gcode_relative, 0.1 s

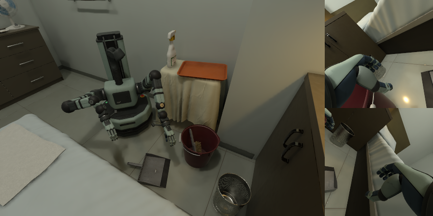R 571 -62 419, 34 11 -93, 89 28 36, 55, tips 13 5 104, 18 73 105, 3 73 105, -11 73 102. L 631 287 304, 36 -5 -93, -91 -26 -33, 55, tips 13 -5 105, 18 -73 105, 3 -73 106, -11 -73 102. Camera 1292 123 1191, -75 15 -64, 23 97 -5

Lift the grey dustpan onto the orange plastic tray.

T1 G91 G1 X0.0 Y0.0 Z0.0 A0.0 B0.0 C0.0 S55.4
T2 G91 G1 X-0.5 Y-19.6 Z-7.9 A1.4 B-1.4 C-3.3 S55.4
